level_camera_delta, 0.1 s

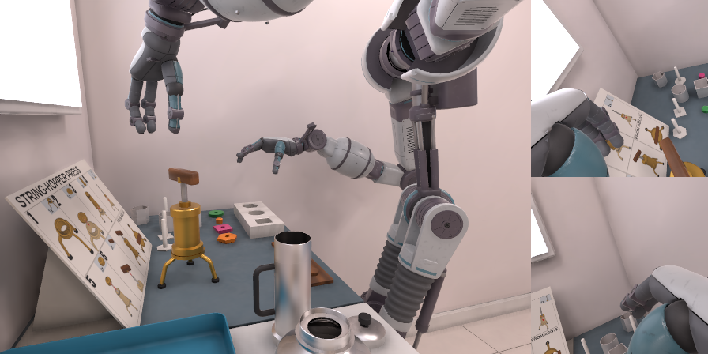R -28 161 1109, -50 52 -69, -87 -30 40, 119, tips 21 -14 152, 30 130 154, 6 130 155. L -208 12 638, 2 100 -1, 78 -2 -63, 70, tips 21 -13 153, 30 -104 155, 6 -103 154. Base. Camera 1192, 0 19 98, 100 1 0

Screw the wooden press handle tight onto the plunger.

done
